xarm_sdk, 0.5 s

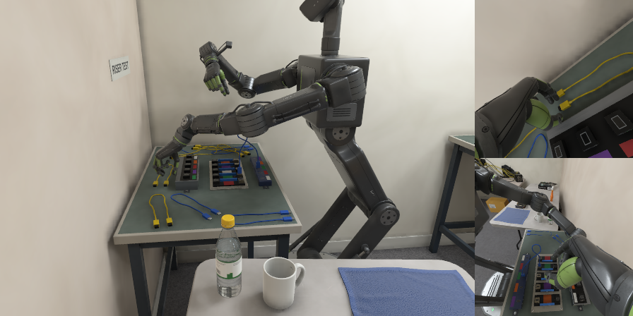R 398 -165 341, -45 20 -87, 36 93 2, 16, tips 15 25 124, 15 69 125, 6 43 74, -10 40 66, -22 39 60. L 645 -3 58, 0 0 -100, -100 4 0, 28, tips 15 -25 124, 24 -68 125, 7 -68 125, -10 -40 66, -21 -39 60. Base. Camera 500 1186 553, -10 -93 -35, -99 11 -1
right.set_servo_cartesian([398.2, -165.0, 340.9, 178.5, -29.3, 159.5])
right.set_gripper_position(143)
right.move_thumb(14.9, 24.9, 123.8)
right.move_index(15.3, 68.6, 125.2)
right.move_middle(6.4, 43.5, 74.4)
right.move_ring(-10.0, 40.5, 66.1)
right.move_little(-21.7, 38.7, 59.6)
left.set_servo_cartesian([645.2, -2.6, 58.3, 179.9, -0.2, -92.5])
left.set_gripper_position(248)
left.move_thumb(15.0, -25.2, 124.4)
left.move_index(24.0, -68.1, 125.4)
left.move_middle(6.6, -68.4, 125.3)
left.move_ring(-10.2, -40.2, 65.8)
left.move_little(-21.0, -39.1, 59.8)
base.move(0.0, 0.0, 0.0)

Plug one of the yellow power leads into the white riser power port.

right.set_servo_cartesian([398.4, -165.4, 340.8, 178.5, -29.2, 159.5])
right.set_gripper_position(139)
right.move_thumb(14.9, 25.0, 123.8)
right.move_index(15.2, 68.3, 125.2)
right.move_middle(6.3, 43.6, 74.6)
right.move_ring(-10.0, 40.4, 65.9)
right.move_little(-21.3, 39.2, 59.2)
left.set_servo_cartesian([658.5, -6.9, 24.3, 179.8, -0.2, -93.0])
left.move_thumb(15.1, -24.7, 124.2)
left.move_index(23.6, -68.3, 125.7)
left.move_ring(-10.2, -40.1, 65.7)
left.move_little(-20.6, -39.1, 59.9)
base.move(-0.1, 0.0, 0.0)
